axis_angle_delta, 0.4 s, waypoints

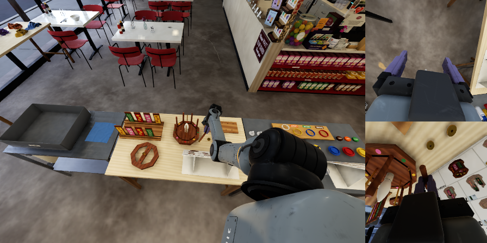R 244 -635 151, 6 26 -96, -97 24 0, 11. L 277 168 319, 18 0 -98, 0 -100 0, 94. Base. Head -66 55. Camera 190 -66 1050, 24 -52 -82, -91 -41 0

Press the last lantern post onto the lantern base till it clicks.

right position: 0.5 -0.3 0.8; rotation: -0.66 0.07 0.74 17.1; gripper: 0.0
left position: 0.0 0.0 0.0; rotation: -0.30 0.92 -0.24 0.2
base: -0.1 0.0 0.0
head: 0.4 0.0
